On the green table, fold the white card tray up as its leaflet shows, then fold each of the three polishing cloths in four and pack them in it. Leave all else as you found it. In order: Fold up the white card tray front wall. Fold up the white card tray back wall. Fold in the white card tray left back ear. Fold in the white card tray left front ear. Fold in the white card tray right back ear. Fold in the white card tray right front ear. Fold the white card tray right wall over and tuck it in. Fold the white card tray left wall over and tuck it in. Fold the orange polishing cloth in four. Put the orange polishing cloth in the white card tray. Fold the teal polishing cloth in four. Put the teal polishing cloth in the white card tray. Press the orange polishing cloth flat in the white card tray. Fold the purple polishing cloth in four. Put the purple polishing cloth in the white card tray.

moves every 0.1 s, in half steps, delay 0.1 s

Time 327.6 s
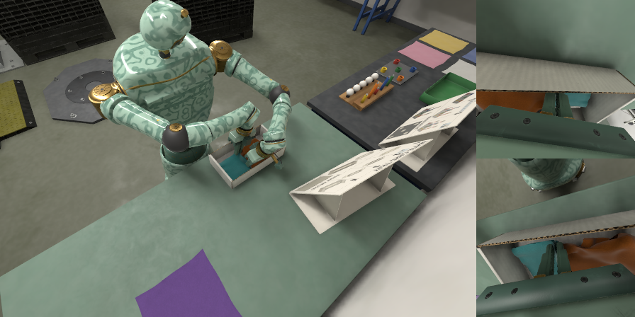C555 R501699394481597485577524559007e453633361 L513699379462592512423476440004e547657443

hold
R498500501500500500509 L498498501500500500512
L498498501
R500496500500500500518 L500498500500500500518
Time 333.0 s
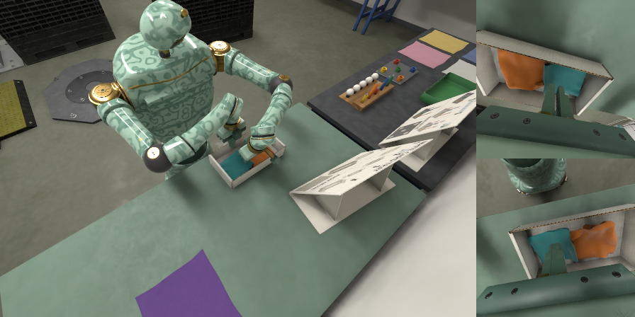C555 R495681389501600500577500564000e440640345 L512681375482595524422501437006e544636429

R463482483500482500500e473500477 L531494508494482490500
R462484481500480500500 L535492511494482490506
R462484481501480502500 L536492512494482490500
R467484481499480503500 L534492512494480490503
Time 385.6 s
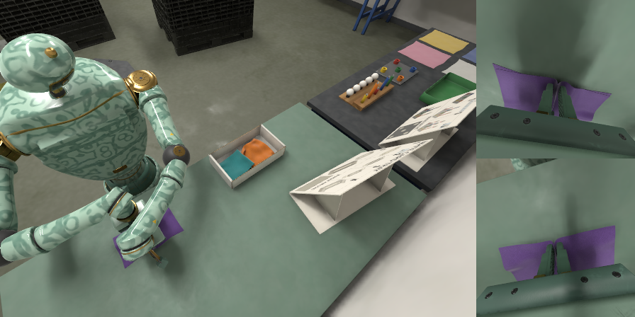C555 R413703312500600500580500560002e348649280 L426703295485597519421500439005e449652355

hold
hold
L501502502500500500490
hold
hold
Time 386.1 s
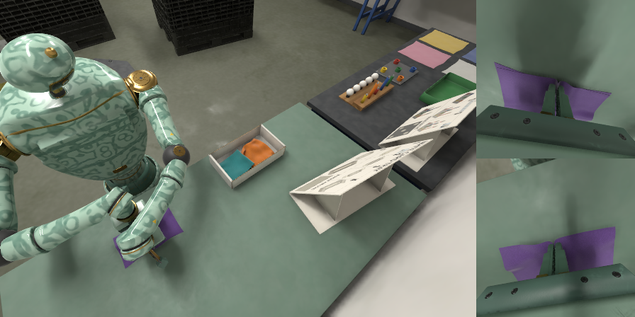C555 R413703312500600500580500561002e348649280 L426703295485597519421500439005e449652355

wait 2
L500500500
R498498501 L500498500
R498496501 L498496501
R501494502 L498494501
R501494502 L501494502
R500494500 L501494502
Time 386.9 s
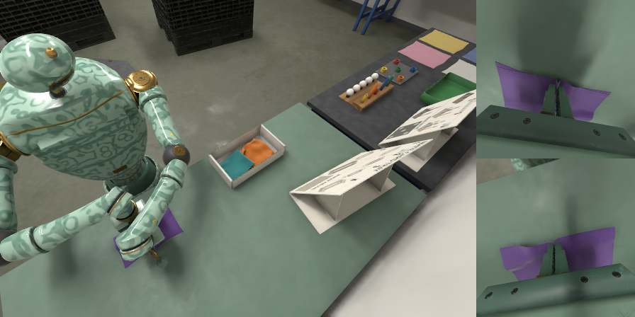C555 R413703312500600500580500561002e348648280 L425702295485597519421500439005e449652355

hold
hold
hold
R498494501 L498492501
R498486501 L498486501
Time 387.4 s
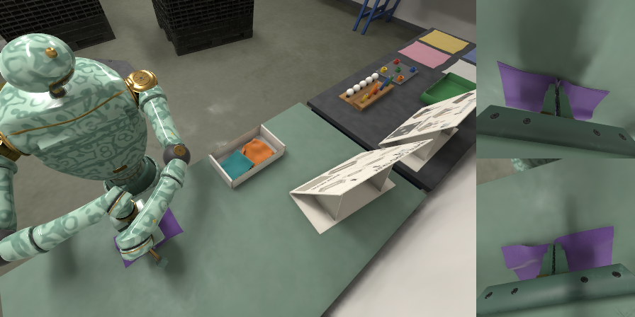C555 R413702312500600500580500561002e348648280 L426701295485597519421500439005e449651355

R499478503 L498478501
R499472503 L500472500
R500468500 L500466500
R498464501 L500466500
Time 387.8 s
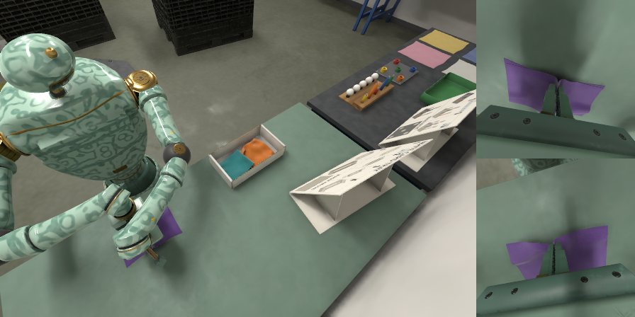C555 R413698312500600500580500560002e348644279 L426697295485597519421500439005e450649355

R498462501 L500464500
R498464501 L499462503
R500464500 L499462503
R501462502 L500464500
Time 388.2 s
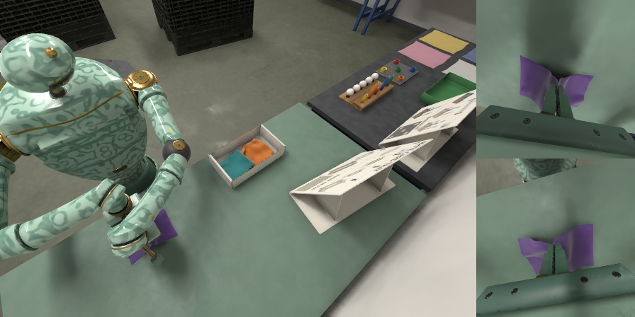C555 R413690312500600500580500561002e349638278 L426689295485597519421500439005e451644354

R501462502e502478499 L500462500
R498464501e500480500 L498462501
R497464502e500476500 L498464501
R498464504 L498464504
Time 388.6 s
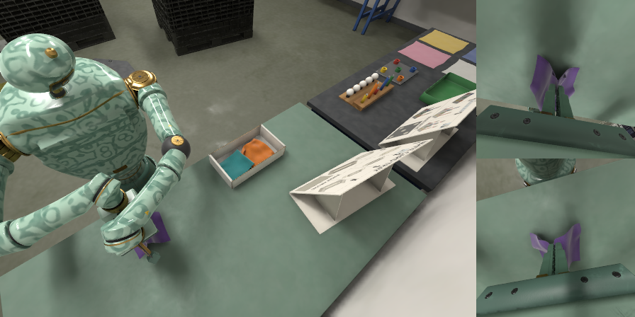C555 R413682312500600500580500561002e349633278 L426682295485597519421500439005e452639354

R496464505 L496464505
R496464505 L497464507
R494466509 L494466509
R491468513 L492466510
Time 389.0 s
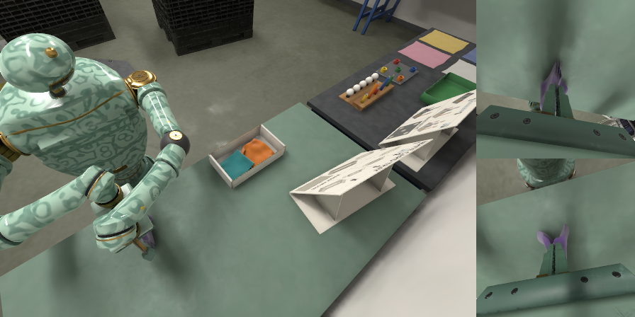C555 R413675313500600500580500561002e349627278 L425674296485597519421500439005e452633354

R490468514 L490466514
R490468514 L488468515
R488468515 L488468515
R486468516 L488468515
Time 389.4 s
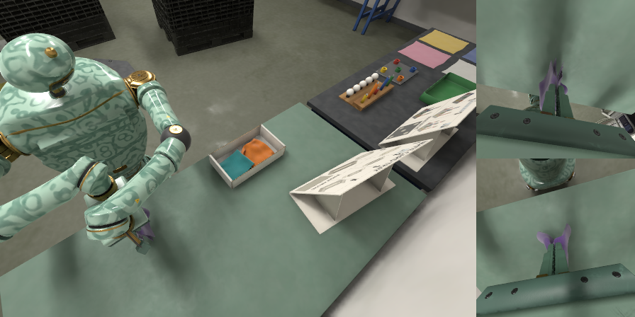C555 R411668315500600500580500561002e348620279 L423667298485597519421500439005e454628355

R487468517e497480502 L487468517
R489470516 L487470517
R490474514 L490474514
R490478511 L492478510
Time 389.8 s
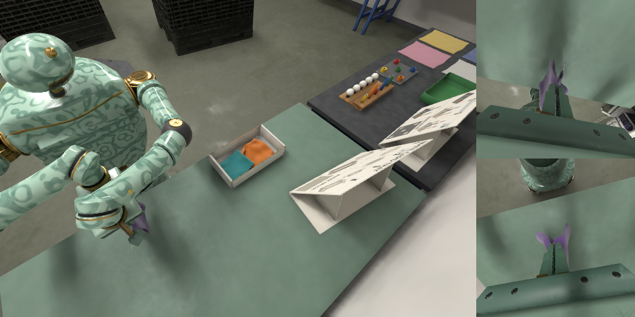C555 R408661319500600500580500560002e348615279 L420660302485597519421500439005e455623356

R492482510 L494482509
R494488506 L495486508
R498494504
hold
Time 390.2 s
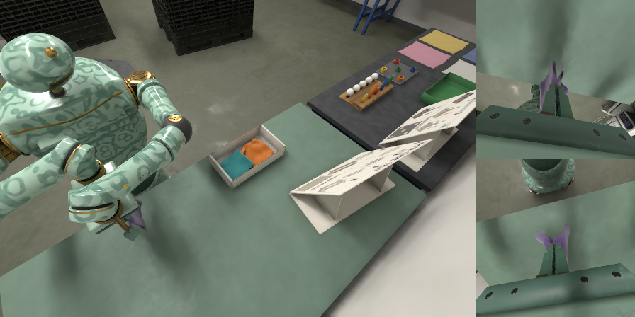C555 R407657320500600500580500561002e347612280 L419657304485597519421500439005e456620357

hold
L498498501
hold
hold
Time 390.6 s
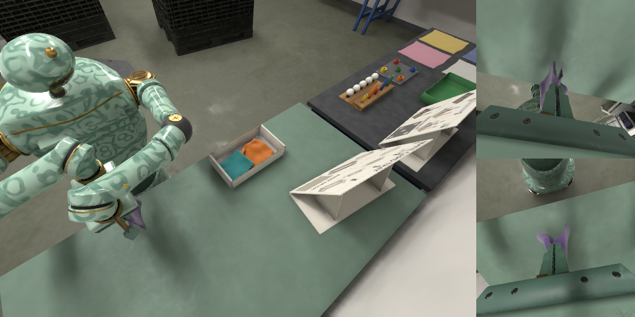C555 R407657320500600500580500561002e347611280 L419657304485597520421500439005e456620357

hold
hold
hold
hold
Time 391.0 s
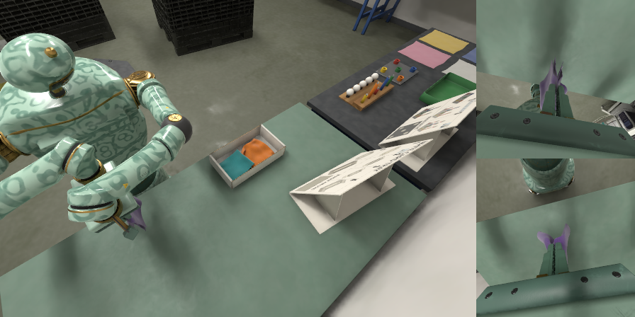C555 R407657320500600500580500561002e347611280 L419656304485597520421500439005e456620357

hold
hold
hold
hold
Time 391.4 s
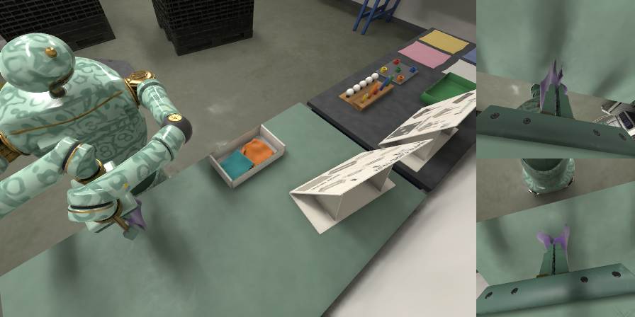C555 R407657320500600500580500561002e347611280 L419656304485597519421500439005e456620357

hold
hold
hold
hold
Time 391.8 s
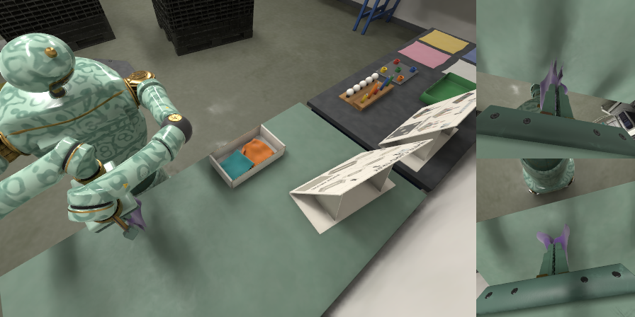C555 R407657320500600500580500561002e347611280 L419656304485597519421500439005e456620357

hold
B500504500
B500511500
B500520500
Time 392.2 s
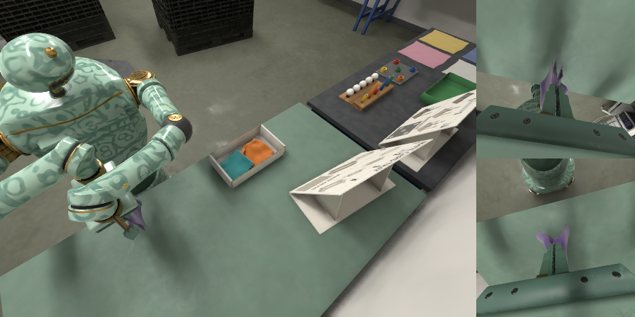C555 R407657321500600500580499560002e347611280 L420656304485597520421500439005e456620358

B500529501
B499538501
B499546500
B499552500
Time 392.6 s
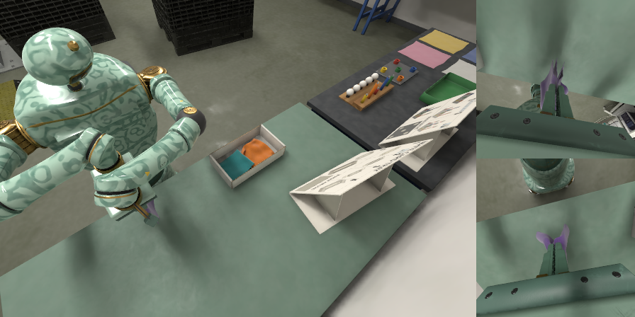C555 R419657330500600500579500561002e357612288 L431657313485597520421500439005e466620365

B499558501
B500561501
B500564501
B499565501
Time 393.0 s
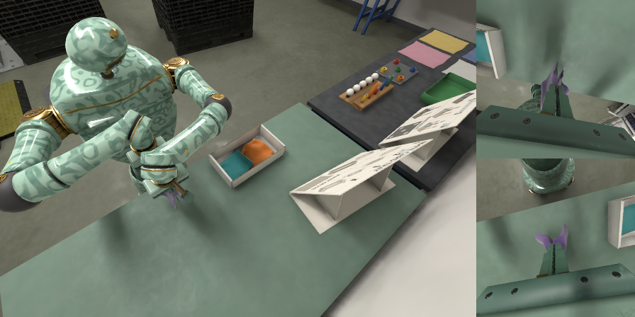C555 R439657345500600500579500561002e377611302 L451656329485597519421500439005e485620380

B499564501
B499563501
B499561501
B499555501
